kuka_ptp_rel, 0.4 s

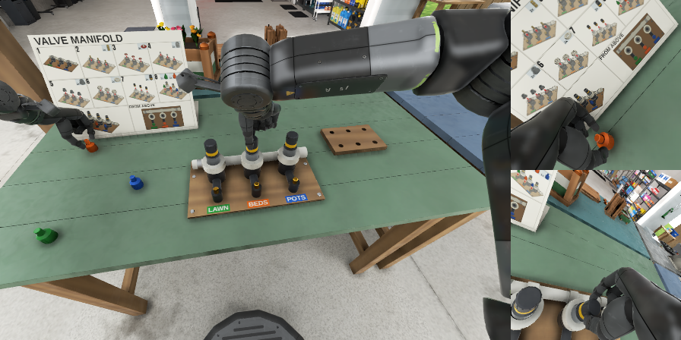R joints 123 20 -103 104 -103 87 -79, 511 -41 133, 0 0 -100, 95 -31 0, 12, tips 16 28 124, 20 64 126, 7 45 63, -10 42 56, -22 42 51. L joints 95 53 -86 54 95 -55 -12, 661 456 39, 0 0 -100, -98 19 0, 16, tips 15 -25 124, 15 -68 125, 7 -43 75, -10 -40 66, -21 -39 59. Torso joints 210. Base. Head -6 41. Camera 139 -7 443, 66 -8 -75, -10 -100 1

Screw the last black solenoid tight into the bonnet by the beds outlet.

R: PTP_REL {A1 -0.12, A2 -8.35, A3 -1.75, A4 -10.63, A5 8.48, A6 11.80, A7 19.27}
R: GRIP(0.0)
L: PTP_REL {A1 -0.12, A2 -0.09, A3 -0.02, A4 -0.11, A5 0.02, A6 0.08, A7 -0.04}
L: GRIP(15.5)
